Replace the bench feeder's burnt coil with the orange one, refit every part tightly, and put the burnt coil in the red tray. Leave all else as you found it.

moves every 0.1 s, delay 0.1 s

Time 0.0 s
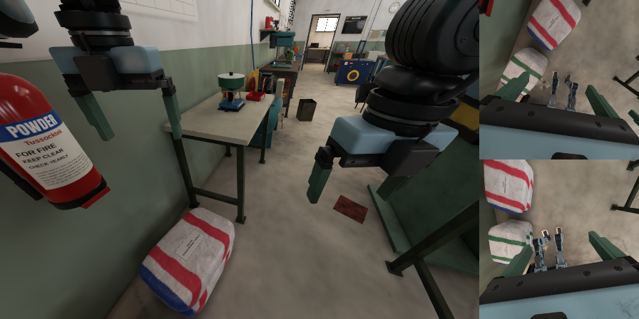C537 R545550289500600500600500504110e618510268 L459532309500600500600500504110e399499267

hold
R500498500e500503503 L500498500e500502502
R500493500e499508508 L500493499e500505507
R500487500e498507510 L500487499e500504509
R500481500e497502510 L500481500501500500500e502499509
R500476499e495497509 L500475500e504493507
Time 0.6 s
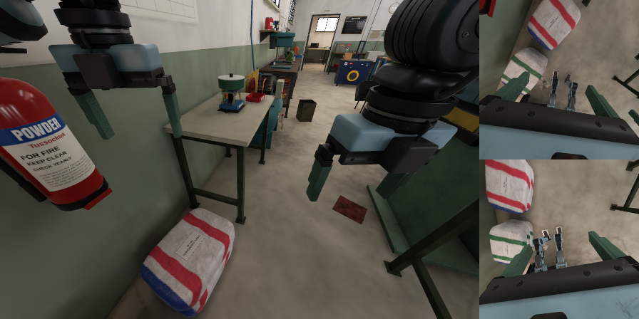C537 R545549290500600500600500504110e618516272 L459531310500600500600500504110e399504270

R500472499501500500500e494494508 L500471499e506490506
R500474499e495491505 L500473499e505487504
R500476500e495487503 L501476500e504485502
R500477500e496485501 L500477500e503483500
R500478500e496485500 L500477499501500500500e503481498
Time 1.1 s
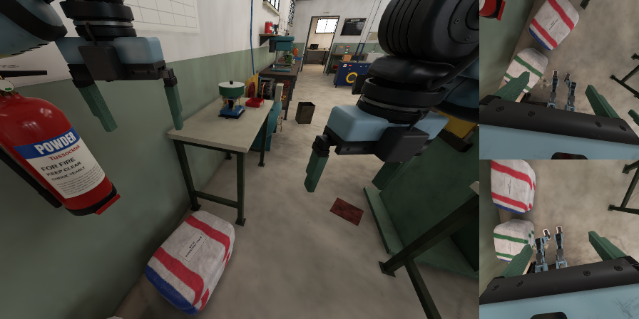C537 R545548294500600501600500504110e615525279 L459529314500600501600500504110e401511277

R500481499e497486499 L500480499e502482497
R500483499e497487499 L500483499e502483497
R500481500501500500500e497486498 L500482500e503482497
R500480500e497486498 L500480500e503481496
R500481499e497486497 L500481499e503481495
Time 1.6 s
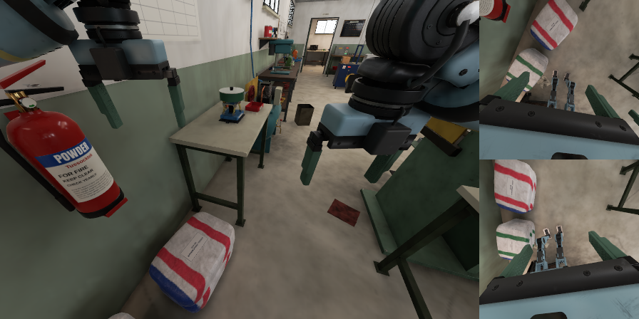C537 R545548299500600502600500504110e613528283 L459530318500600502600500504110e402513280

R500484499e497487497 L500483499e502482496
R500484500e497486495 L500484500e503482495
R500480500e496483493 L500480500e505480493
R500481500e496482491 L500481501e506479492
R500485501499500500500e497482489 L500485502e507480490
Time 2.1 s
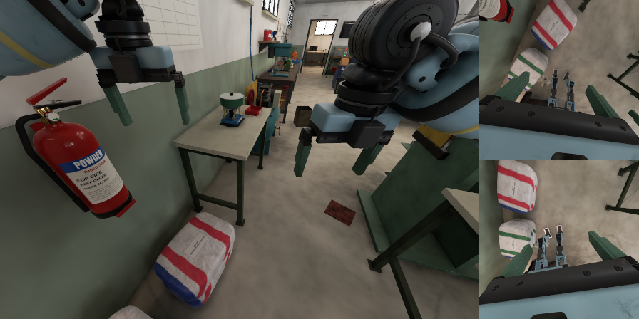C537 R545551307500600502600500504110e611534290 L458532327500600502600499504110e404516286

R500492502e498485488 L500494502499500500500e506485491
R500499502498500500500e499493493 L500501503498500500500
R500503502 L500505503
L500504502
hold
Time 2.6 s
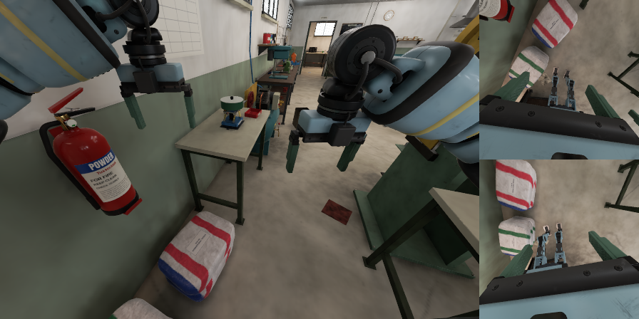C537 R544557316500600499600500504110e610536293 L458539336500600499600500504110e406518290

hold
hold
B501499500
B504498500
B508495501
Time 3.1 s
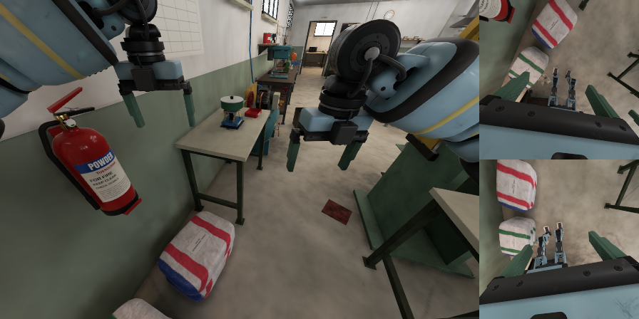C537 R544556316500600500600500504110e610535294 L458538336501600500600499504110e406517290

R501500501 B512492501
B516490502
B519488502
B523485502
B527483502
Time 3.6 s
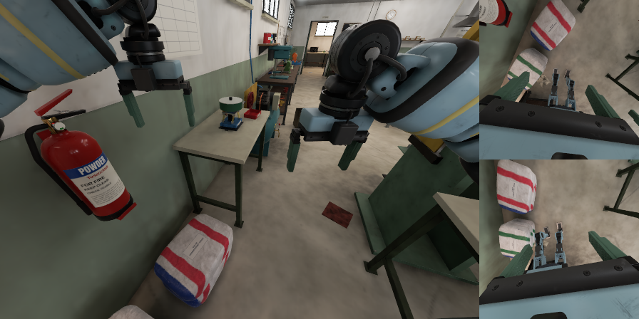C537 R544556316500600500600500504110e609535292 L458538336501600500600499504110e405517289

B530481503
B534478503
B537476503
B540474504
B543472504
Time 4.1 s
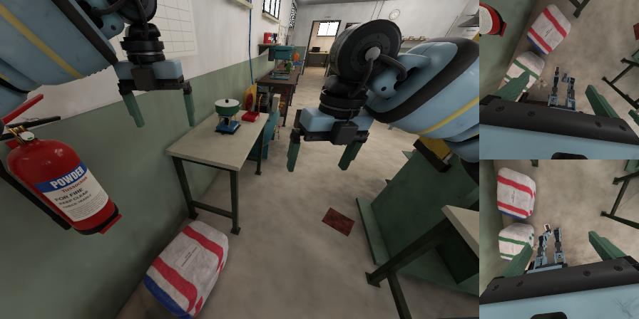C537 R544556316500600500600500504110e609535291 L458538336501600500600499504110e405517288

B546471504
B548470504
B551467505
B553466505
B556465505
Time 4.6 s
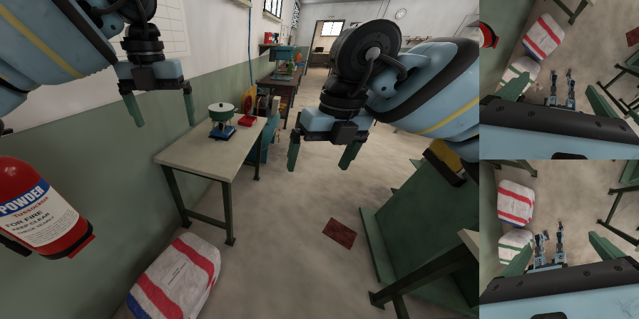C537 R544556316500600500600500504110e609535290 L458538336501600500600499504110e405517288

B558463505
B559462505
B560462506
B561462506
B562460506
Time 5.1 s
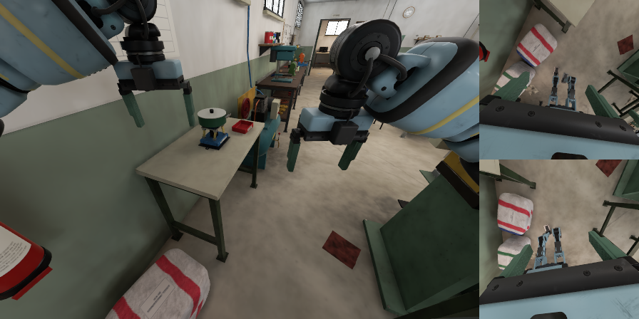C537 R544556316500600500600500504110e608535290 L458538336500600500600500504110e404517287

B563459505
B564459506
B563460506
B564460506
B563460505
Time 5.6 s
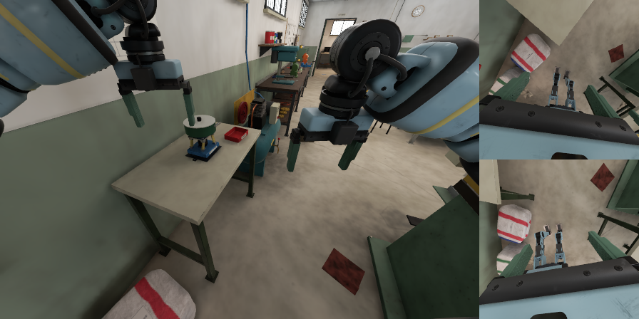C537 R544556316500600500600500504110e608535290 L458538336500600500600500504110e404517287

B563460505
B561461506
B561461506
B559462505
B558463505
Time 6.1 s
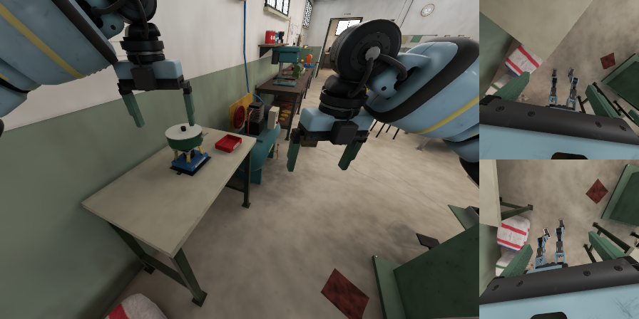C537 R544556316500600500600500504110e608535290 L458538336501600500600499504110e404517287

B556464505
B555465505
B553467505
B550469505
B547470504
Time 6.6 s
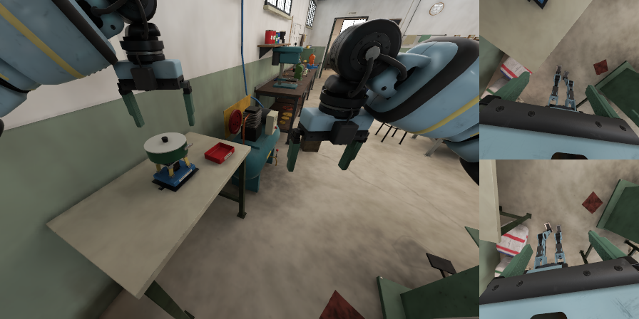C537 R544556316500600500600500504110e608535290 L458538336500600500600500504110e404517287

B544472504
B541473504
B538475504
B535477503
B533480503
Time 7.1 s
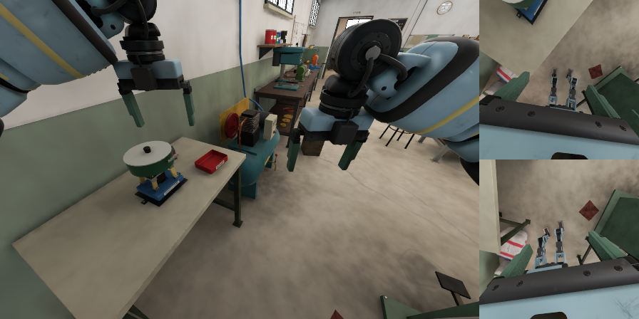C537 R544556316500600500600500504110e609535291 L458538336500600500600500504110e405517288

B529482502
B525484502
B521486502
B517489502
B514491501
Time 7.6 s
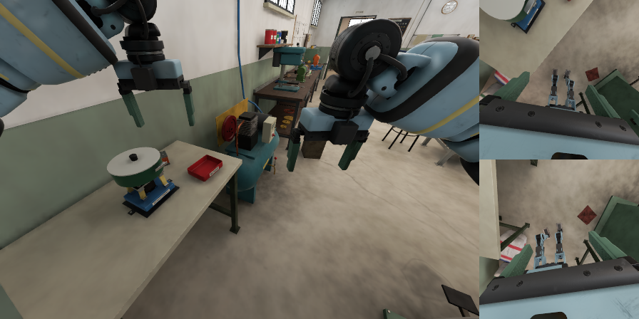C537 R544556316500600500600500504110e609535292 L458538336500600500600500504110e405517289

B510494501
B506496501
hold
B504498505
B509495514
